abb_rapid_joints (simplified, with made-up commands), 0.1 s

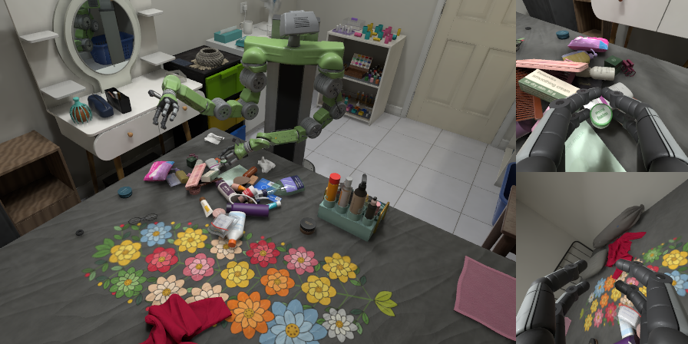R joints 50 13 79 42 -145 91 -107, 612 -500 462, 97 18 -17, -2 -65 -76, 40, tips 18 -28 147, 18 28 146, -18 28 147, -18 -28 147. L joints -54 -26 73 51 51 -55 62, 326 -328 83, 9 -86 -50, -100 -10 0, 0, tips 18 5 146, 18 -8 146, -18 -24 147, -18 23 147. Torso joints 359. Base. Camera 1780 2 1163, -78 -7 -62, -12 99 3
T_ROB_R: MoveAbsJ [50.2,12.7,78.8,42.2,-145.4,91.3,-106.7], v10, fine, tool0;
T_ROB_R: g_MoveTo 40.4;
T_ROB_R: Set_thumb [18.4,-28.3,146.6];
T_ROB_R: Set_index [18.4,28.0,146.2];
T_ROB_R: Set_middle [-18.4,27.8,146.8];
T_ROB_R: Set_ring [-18.4,-27.7,146.9];
T_ROB_L: MoveAbsJ [-54.1,-25.9,72.6,51.0,50.9,-55.5,62.3], v10, fine, tool0;
T_ROB_L: g_MoveTo 0.0;
T_ROB_L: Set_thumb [18.5,5.4,145.9];
T_ROB_L: Set_index [18.4,-7.6,145.8];
T_ROB_L: Set_middle [-18.4,-24.0,146.5];
T_ROB_L: Set_ring [-18.4,22.8,146.6];
Set_torso [359.4];
Set_base [0.0,0.0,0.0];

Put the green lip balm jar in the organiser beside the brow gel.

T_ROB_R: g_MoveTo 40.6;
T_ROB_R: Set_thumb [18.3,-28.7,146.3];
T_ROB_R: Set_index [18.4,28.0,146.1];
T_ROB_R: Set_middle [-18.4,27.6,146.9];
T_ROB_R: Set_ring [-18.4,-27.6,146.9];
T_ROB_L: MoveAbsJ [-54.1,-26.3,73.5,51.3,50.8,-56.3,63.1], v80, fine, tool0;
T_ROB_L: Set_thumb [18.5,2.9,144.7];
T_ROB_L: Set_index [18.4,-4.3,144.4];
T_ROB_L: Set_middle [-18.4,-18.0,145.6];
T_ROB_L: Set_ring [-18.4,16.9,145.1];
Set_base [0.1,-0.2,0.0];
